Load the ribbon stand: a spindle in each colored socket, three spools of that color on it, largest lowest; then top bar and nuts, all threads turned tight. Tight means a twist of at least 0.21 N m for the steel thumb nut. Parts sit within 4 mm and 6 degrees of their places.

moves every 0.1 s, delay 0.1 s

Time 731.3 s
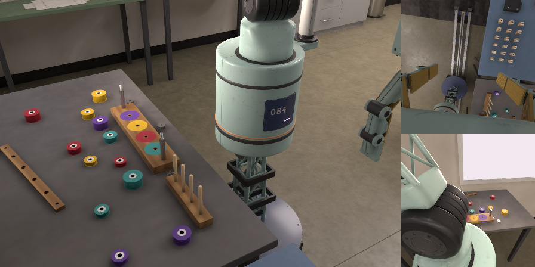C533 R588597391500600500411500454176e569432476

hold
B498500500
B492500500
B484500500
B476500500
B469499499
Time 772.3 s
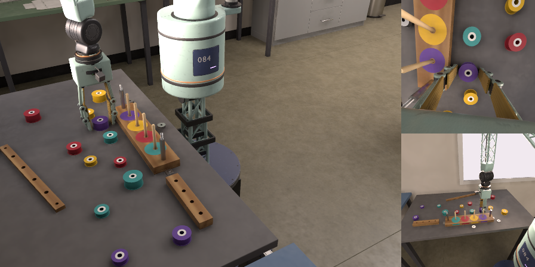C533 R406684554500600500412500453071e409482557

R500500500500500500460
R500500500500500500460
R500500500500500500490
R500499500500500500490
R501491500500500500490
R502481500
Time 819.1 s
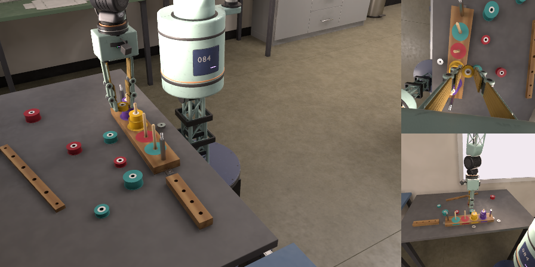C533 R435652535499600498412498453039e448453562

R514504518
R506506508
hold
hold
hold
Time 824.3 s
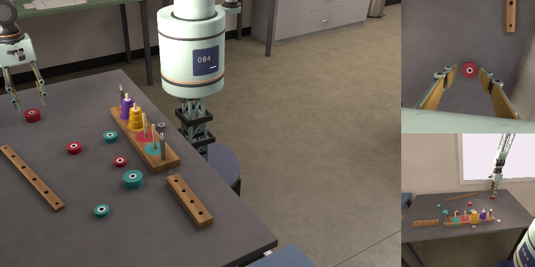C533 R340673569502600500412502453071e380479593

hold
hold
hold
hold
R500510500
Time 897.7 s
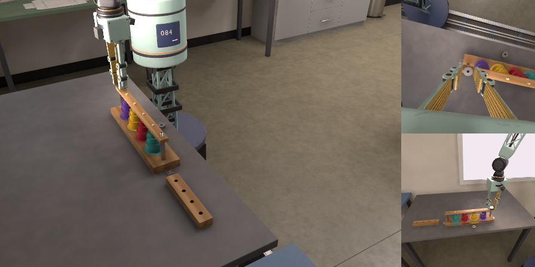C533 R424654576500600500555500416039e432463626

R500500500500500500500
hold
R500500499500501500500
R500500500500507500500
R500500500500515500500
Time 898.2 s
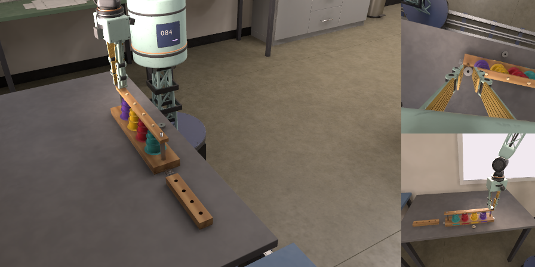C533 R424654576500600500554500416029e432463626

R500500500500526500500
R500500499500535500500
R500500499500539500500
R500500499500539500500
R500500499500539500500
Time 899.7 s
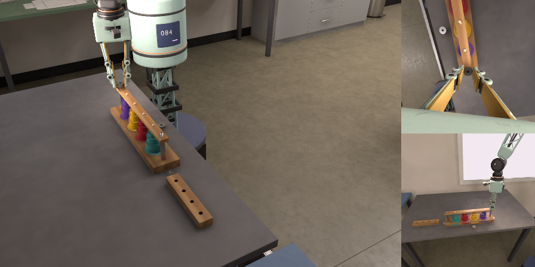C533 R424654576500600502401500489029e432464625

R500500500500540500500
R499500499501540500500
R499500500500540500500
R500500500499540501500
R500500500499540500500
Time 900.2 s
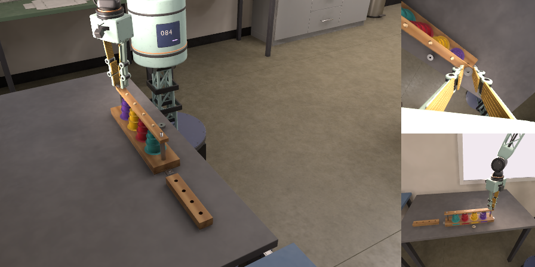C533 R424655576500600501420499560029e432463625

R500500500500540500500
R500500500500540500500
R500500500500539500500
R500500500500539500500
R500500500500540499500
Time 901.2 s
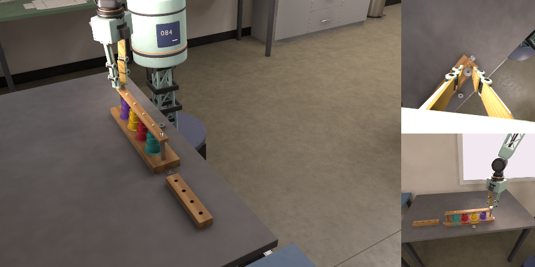C533 R424655576499600501556500583029e432463625

R500499499499540500500
R500499499500539500500
R500499499500539500500
R500499499500536500500
R500499499499522500500
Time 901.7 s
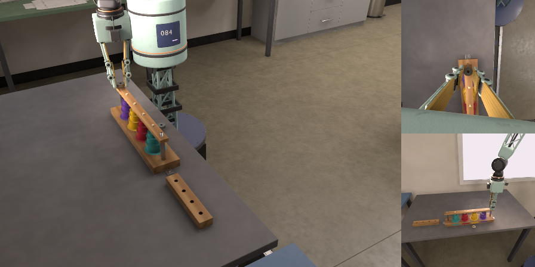C533 R424655576500600501597500522028e432463625

hold
hold
R500499499500500500511
hold
hold
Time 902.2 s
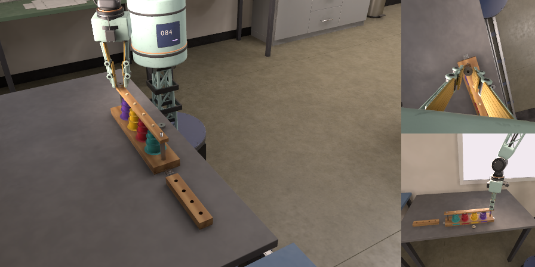C533 R424655576500600501600500503028e432463625

hold
hold
R500501501500495500500
R500501501500487500500
R500501500500477500500
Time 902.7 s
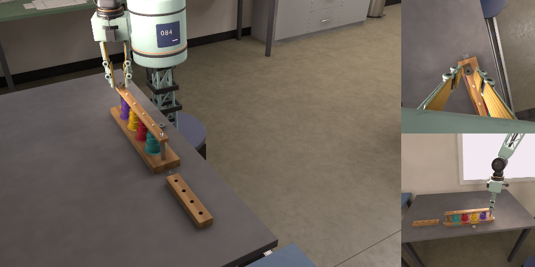C533 R424654576500600500600500505040e432463626

R500500500500466500500
R500500500500460500500
R500500500500459500500
R500500500500460500500
R500500500500460500500
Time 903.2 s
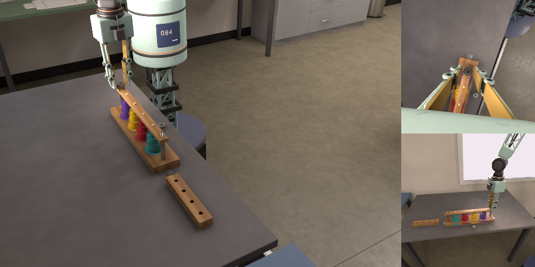C533 R424655576500600500578500563040e432463625

R500500500500459500500
R500500500500459500500
R500500500500460500500
R499500500500460500500
R499500500500460500500
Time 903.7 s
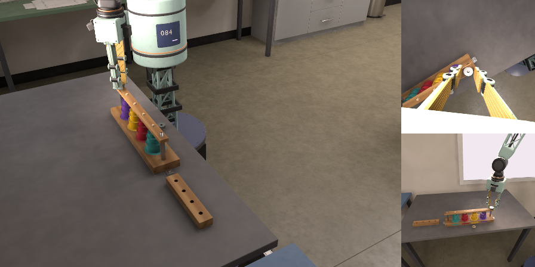C533 R425655576500600500512500599040e432463626

R500500500500459500500
R501500500500459500500
R500500500500460500500
R500500500500460500500
R500500500500459500500
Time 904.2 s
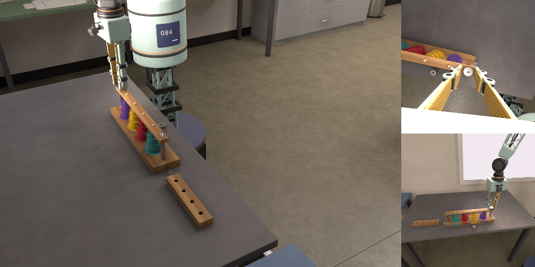C533 R424655576500600500439500579040e432463626

R500500500500459500500
R500500500500460500500
R500500500500460500500
R500500500500459500500
R500500500500459501500
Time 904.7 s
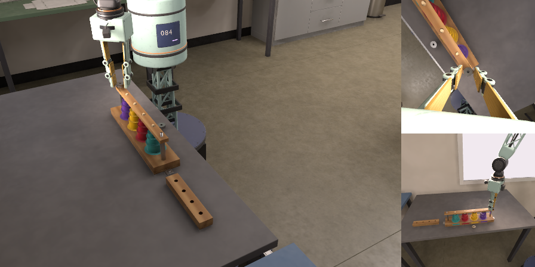C533 R424655576500600500401500514040e432463626

R500500500500460501500
R500500500500460500500
R499500500500460500500
R500500500500460500500
R501500500500459500500
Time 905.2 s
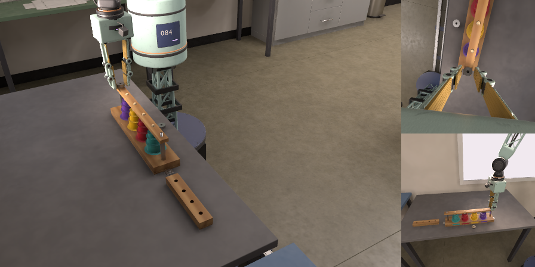C533 R424655576500600500420500440040e432463626

R500500500500459500500
R500500500500459500500
R500500500500460500500
R500500500500460500500
R500500500500460500500
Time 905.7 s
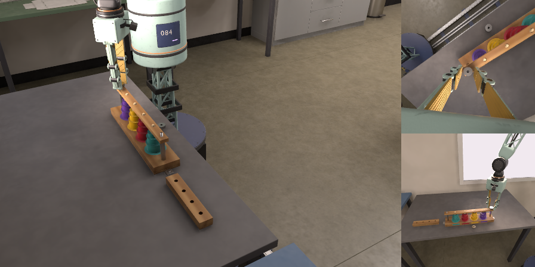C533 R424655576500600500485500401040e432463626

R500500500500459500500
R500500500500459500500
R500500500500461500500
R500500500500474500500
R500500500500490500500
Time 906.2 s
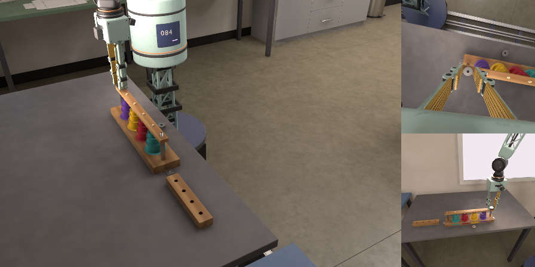C533 R424655576500600500558500418040e432463626

hold
R500500500500500500500
hold
R500500500500500500460
hold
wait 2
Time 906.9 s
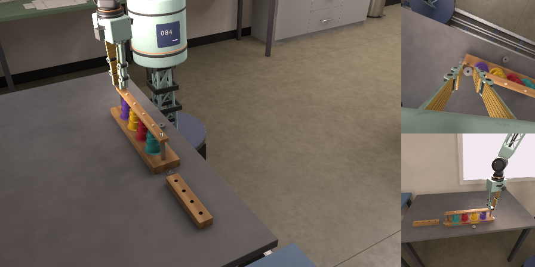C533 R424655576500600500565500424029e432463626

R500500500500501500500
R500500500500507500500
R500500500500514500500
R500500500500525500500
R500500500500535500500
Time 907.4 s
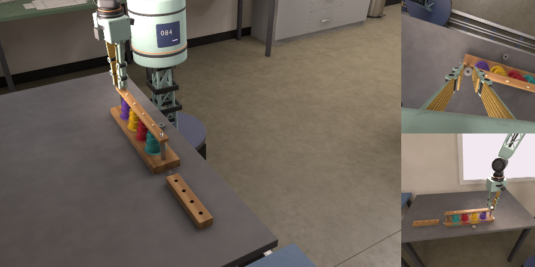C533 R424655576500600500557500418029e432463626

R500500500500540500500
R500500500500541500500
R500500500500541500500
R500500499500540500500
R500500499500540500500
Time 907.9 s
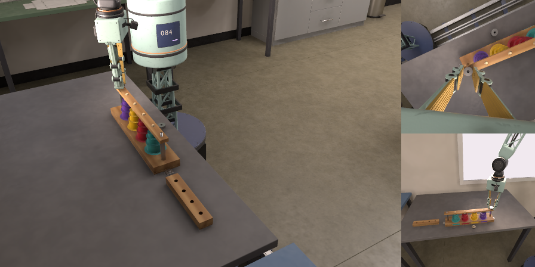C533 R424655576500600500487500401029e432463626

R500500499500540500500
R500500499500541500500
R500500499500541500500
R500500500500540500500
R500500500499540500500
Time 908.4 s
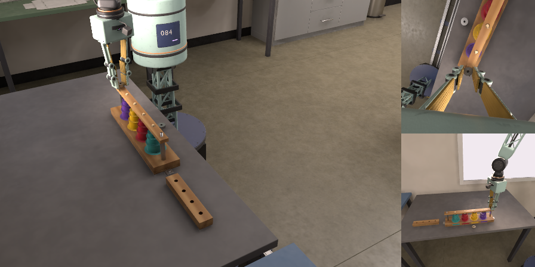C533 R424655576500600500422500438029e432463625

R500500499499541500500
R500500499500541500500
R499500499501540500500
R500500499500540500500
R500500500499541500500
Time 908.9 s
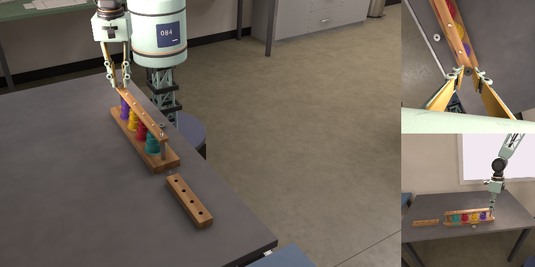C533 R424655576500600501401500510029e432463625

R500500500499541500500
R499500499500540500500
R499499499500540500500
R500499500500541500500
R500499500499541500500
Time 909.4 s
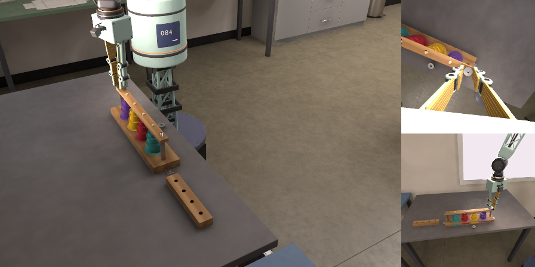C533 R424655576500600501436499577029e432463625

R500499500500540500500
R500499500500540500500
R500499500500541500500
R500499500500541500500
R500499500500541499500
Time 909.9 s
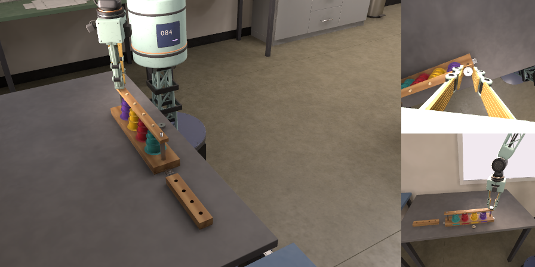C533 R424655576499600500508500600029e432463625

R500499500499540500500
R500499500500540500500
R500499499500540501500
R500499499500541500500
R500499499499541499500
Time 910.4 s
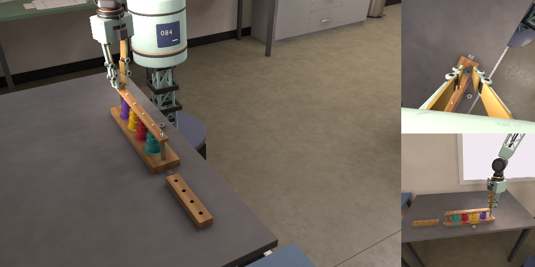C533 R424655576499600501575500566028e432463625

R499499500499541499500
R499499500500538500500
R500499500500523500500
R500499500500508500500
hold
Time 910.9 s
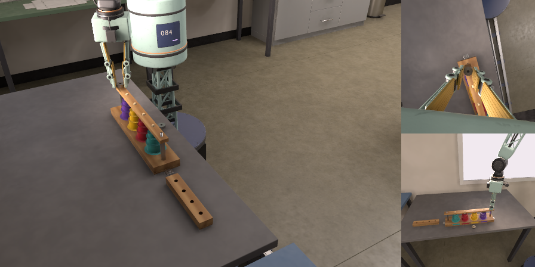C533 R424655576500600500600500505028e432463625

hold
hold
hold
hold
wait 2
R500498500500500500511
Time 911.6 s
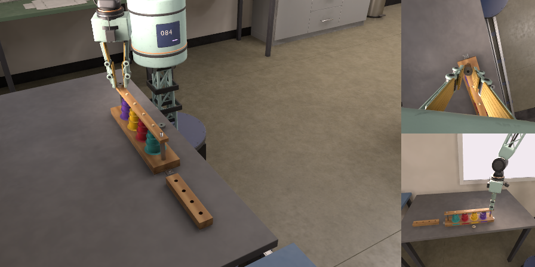C533 R424655576500600500600500504028e432463626

hold
hold
hold
R500501500500496500500
R500501501500489500500
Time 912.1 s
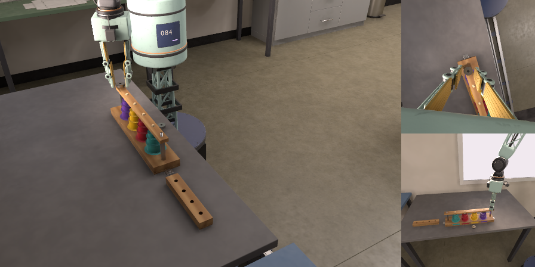C533 R424654576500600500600500505039e432463626

R500501501500478500500
R500501500500467500500
R500501500500461500500
R500500500500459500500
R500500500500459500500
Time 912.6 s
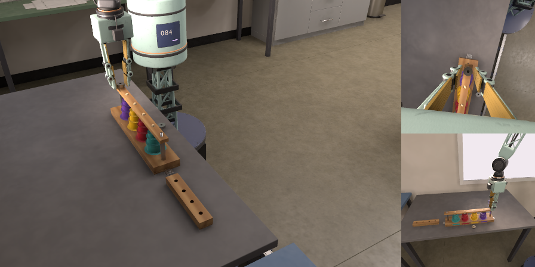C533 R424655576500600500583500556039e431463626

R500500500500460500500
R500500500500460500500
R500500500500459500500
R500500500500459500500
R500500500500459500500
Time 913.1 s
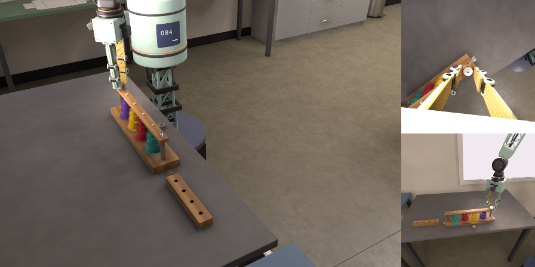C533 R424655576500600500520500598039e432463626

R500500500500459500500
R499500500500460500500
R499500500500460500500
R500500500500459500500
R501500500500459500500
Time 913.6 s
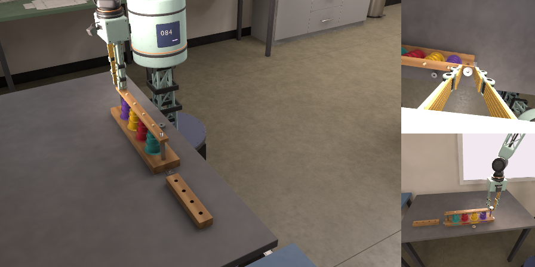C533 R424655576500600500445500584039e431463626

R500500500500459501500
R500500500500459500500
R500500500500460500500
R499500500500460500500
R500500500500459500500
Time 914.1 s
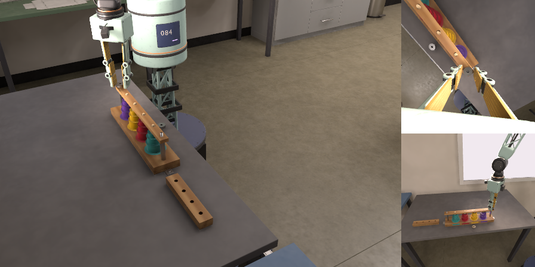C533 R424655576500600500402500521039e432463625

R500500500500459500500
R500500500500460500500
R500500500500460500500
R500500500500460500500
R500500500500460500500
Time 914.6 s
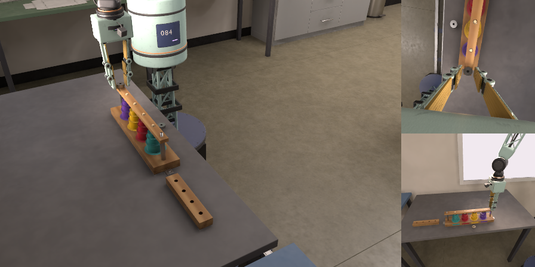C533 R424655576500600500416500446039e432463626

R500500500500460500500
R500500500500460500500
R500500500500460500500
R500500500500460500500
R500500500500461500500
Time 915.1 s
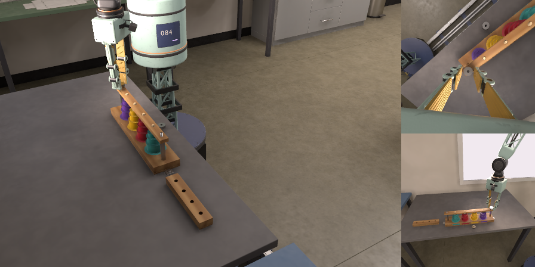C533 R424655576500600500477500403039e432463625

R500500500500461500500
R500500500500460500500
R500500500500459500500
R500500500500459500500
R500500500500460500500
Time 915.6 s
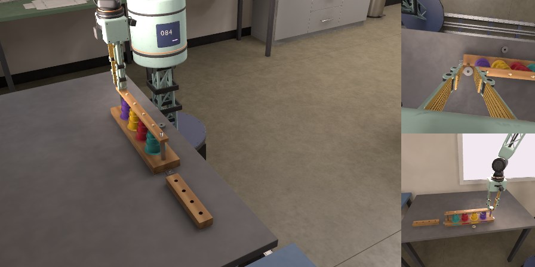C533 R424655576500600500551500414039e432463625

R500500500500466500500
R500500500500482500500
R500500500500495500500
hold
hold
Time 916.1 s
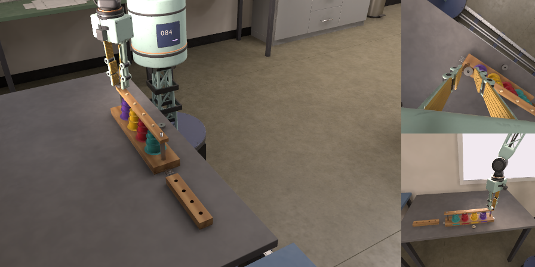C533 R424655576500600500580500440039e432463625

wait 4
R500501500500500500461
hold
R500500500
hold
hold
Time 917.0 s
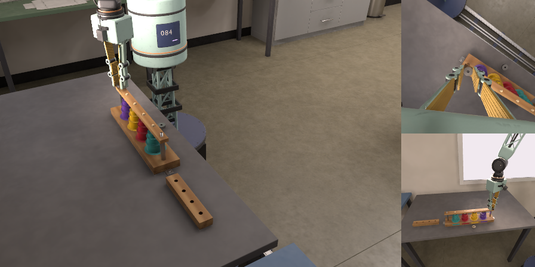C533 R424655576500600500580500440027e432464625

hold
R500499500500503500500
R500499500500510500500
R500499500500520500500
R500499500500530500500
R500499500500538500500
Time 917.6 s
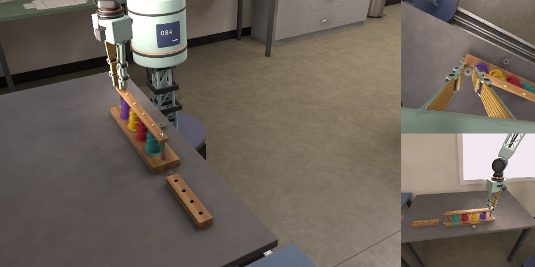C533 R424655576500600500565500424027e432464625

R500499500500541500500
R500499500500541500500
R500499500500540500500
R500499500500540500500
R500499500500541500500
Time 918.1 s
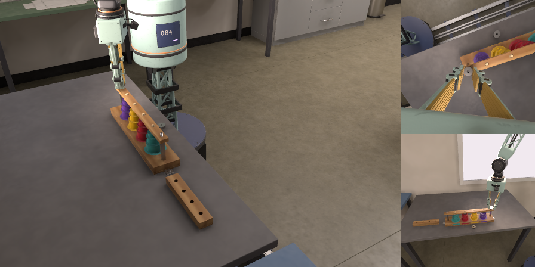C533 R424655576500600500494500400027e432464625

R500499500500541500500
R500499500500541500500
R500499500500541500500
R500499500500541500500
R500499500500540500500
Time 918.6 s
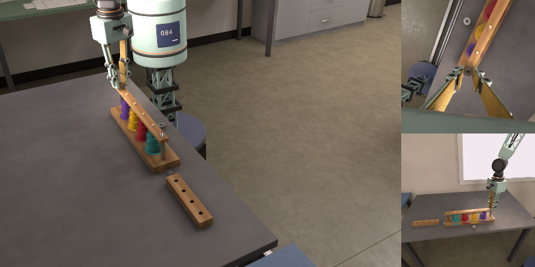C533 R424655576500600500425500434027e432464625

R500499500500540500500
R500499500500541500500
R500499500500541500500
R500499500500540500500
R500499500500541500500
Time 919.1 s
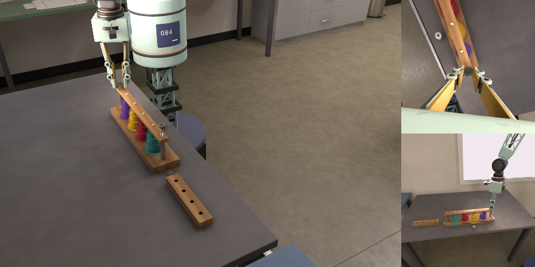C533 R424655576500600500400500505027e432464625

R500499500500541500500
R500499500500541500500
R499499500500540500500
R499499500500540500500
R499499500500541500500
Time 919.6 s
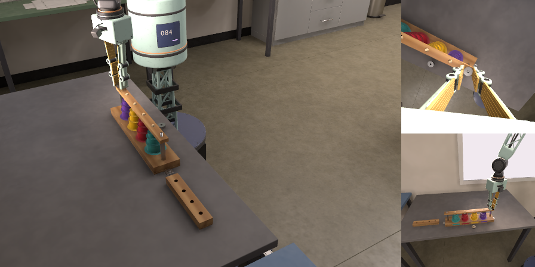C533 R425655576500600500438500578027e432464625

R500499500500541500500
R499499500500541500500
R499499500500541500500
R499499500500540500500
R499499500500540500500
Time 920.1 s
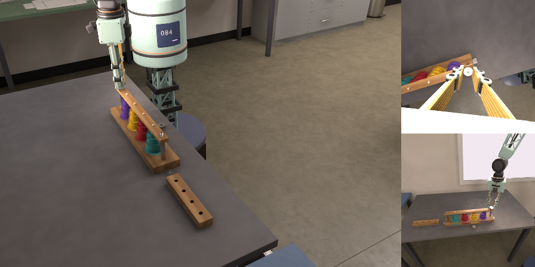C533 R425655576500600500504500600027e432464625

R499499500500541500500
R499499500500541500500
R499498500500541500500
R499498500500540500500
R499498500500540500500
